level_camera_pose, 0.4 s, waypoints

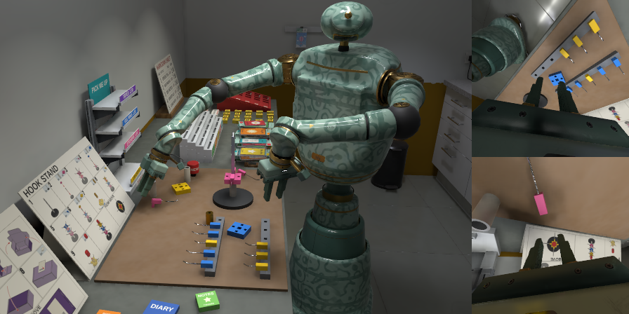R -320 665 1303, -45 86 -26, 50 0 -87, 30. L 109 558 1070, -12 97 23, -90 0 -44, 30. Base. Camera 1549, 0 38 92, 100 0 0
R420666576455586474550500413030 L527639517488597523410500456030 B500500500

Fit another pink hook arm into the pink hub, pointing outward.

R432676582456586474550500413030
